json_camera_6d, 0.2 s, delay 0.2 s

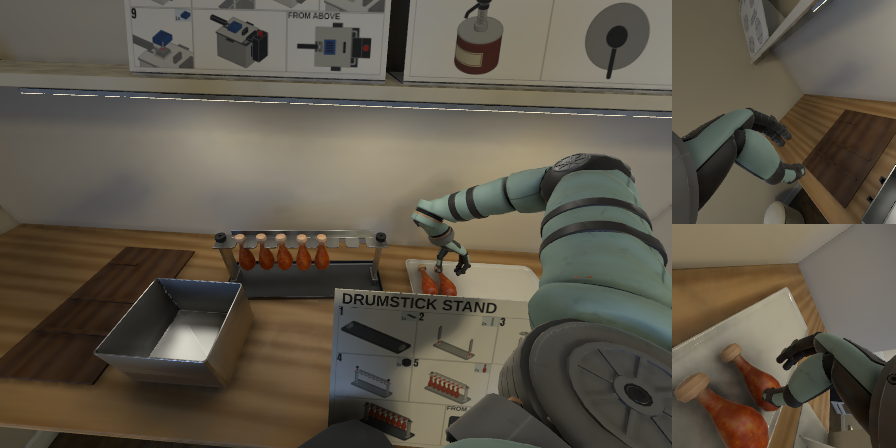R 335 137 665, -4 92 40, 100 6 -4, 38, tips 13 14 105, 20 65 105, 5 65 106. L -449 18 249, -16 62 77, 92 38 -11, 36, tips 13 -15 104, 20 -64 105, 5 -64 105. Base. Head -27 36. Camera 1467, 2 -78 -62
{"right": {"position": [0.335, 0.137, 0.665], "rotation": [0.060, -0.392, 0.918, 0.997, 0.061, -0.039], "gripper": 0.038, "thumb": [0.013, 0.014, 0.105], "index": [0.020, 0.065, 0.105], "middle": [0.005, 0.065, 0.106]}, "left": {"position": [-0.449, 0.018, 0.249], "rotation": [0.359, -0.688, 0.630, 0.920, 0.375, -0.114], "gripper": 0.036, "thumb": [0.013, -0.015, 0.104], "index": [0.020, -0.064, 0.105], "middle": [0.005, -0.064, 0.105]}, "base": [0.000, 0.000, 0.000], "head": [-0.470, 0.627]}

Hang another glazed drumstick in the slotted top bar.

{"right": {"position": [0.334, 0.169, 0.691], "rotation": [0.051, -0.391, 0.919, 0.998, 0.056, -0.032], "gripper": 0.031, "thumb": [0.013, 0.019, 0.105], "index": [0.020, 0.061, 0.105], "middle": [0.005, 0.060, 0.106]}, "left": {"position": [-0.449, 0.018, 0.249], "rotation": [0.359, -0.688, 0.631, 0.920, 0.375, -0.114], "gripper": 0.036, "thumb": [0.013, -0.015, 0.104], "index": [0.020, -0.064, 0.105], "middle": [0.005, -0.063, 0.105]}, "base": [0.000, 0.000, 0.000], "head": [-0.469, 0.627]}
